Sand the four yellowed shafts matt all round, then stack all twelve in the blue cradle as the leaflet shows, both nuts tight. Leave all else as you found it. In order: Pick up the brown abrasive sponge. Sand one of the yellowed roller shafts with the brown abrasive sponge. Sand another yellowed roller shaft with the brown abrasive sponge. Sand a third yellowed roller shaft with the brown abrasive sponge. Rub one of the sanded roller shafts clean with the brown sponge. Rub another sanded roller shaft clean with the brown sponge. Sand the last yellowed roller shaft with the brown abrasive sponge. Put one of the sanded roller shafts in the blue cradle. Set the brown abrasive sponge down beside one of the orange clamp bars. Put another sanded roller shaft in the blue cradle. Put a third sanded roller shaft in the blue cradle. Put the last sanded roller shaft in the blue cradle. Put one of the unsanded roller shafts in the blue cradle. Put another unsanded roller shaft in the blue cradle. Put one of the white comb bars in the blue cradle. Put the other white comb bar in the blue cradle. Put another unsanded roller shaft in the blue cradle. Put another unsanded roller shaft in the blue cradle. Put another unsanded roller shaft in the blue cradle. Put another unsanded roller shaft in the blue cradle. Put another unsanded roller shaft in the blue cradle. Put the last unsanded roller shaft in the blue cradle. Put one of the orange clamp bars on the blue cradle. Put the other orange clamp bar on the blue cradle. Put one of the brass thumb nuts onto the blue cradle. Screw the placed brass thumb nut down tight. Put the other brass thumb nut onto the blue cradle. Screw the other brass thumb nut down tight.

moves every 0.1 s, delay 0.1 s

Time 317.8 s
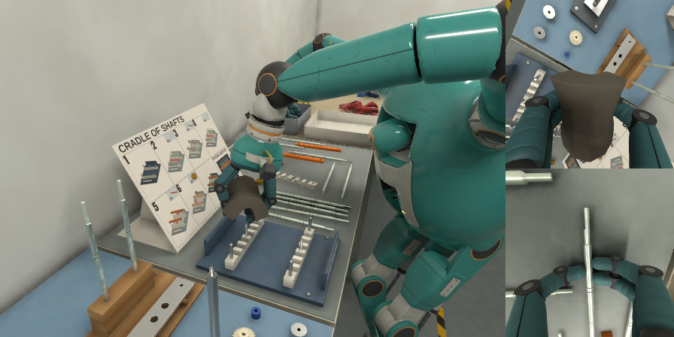C526 R510641599500600500535500594010t500485629i512512630m488512630e568536589 L495586377473596496405472485025t500523646i512481647m488481647e575511347

hold
hold
hold
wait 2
R500496500t500499500i500501500m500501500 L500492498
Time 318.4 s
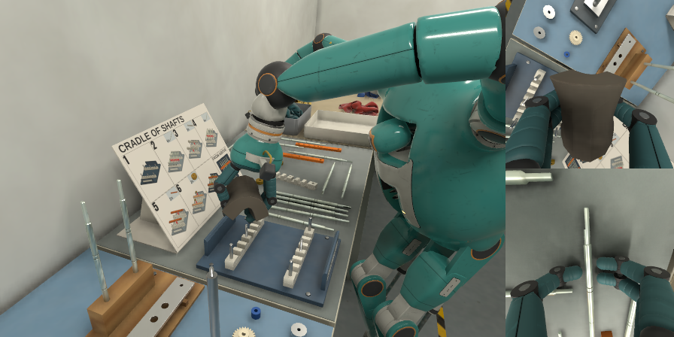C526 R510641599500600500535500594018t500482629i512517630m488517630e568536589 L495586377473596496405472485025t500523646i512481647m488481647e575511347

R500490500500499500500 L500481496
R497481500500497500500 L499465493499500501500
R494475500500493500500m500501500 L499453491498500502500e512485501
R488475502500486500500 L499444489499500502500e513483502
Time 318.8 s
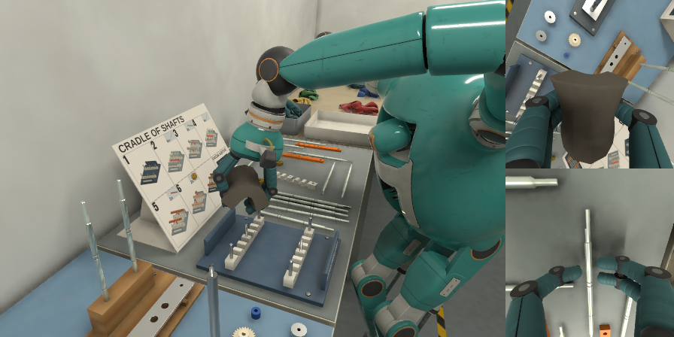C526 R510635599500600500531500595019t500481629i512517630m488517630e571534590 L495575375472596495405471485025t500523646i512480647m488481647e579507347

R483479502500480500500 L498441488499500502500e511485503
R488488501500486500500 L497440488499500502500e508485506
R495497500500495500500 L498444487498500502500
L498454478497500504500
